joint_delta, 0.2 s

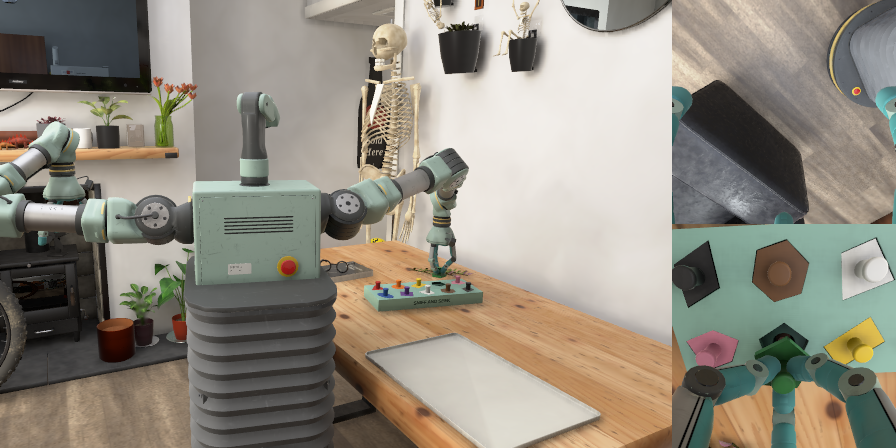R joints -42 115 2 72 -73 69 84, 398 -648 94, 0 0 -100, 52 85 0, 8, tips 0 -12 146, 9 6 146, -12 7 146. L joints 157 89 -123 122 -145 165 -128, 277 457 287, 0 0 -100, 0 -100 0, 142, tips 0 82 147, 71 -41 147, -71 -41 147. Torso joints 306. Base. Camera -1198 114 609, 95 -24 -21, -24 -97 2

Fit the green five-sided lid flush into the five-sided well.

R478495512499501487473503t499519489i477486482m526485480 L500500500500501499501500 B500500500
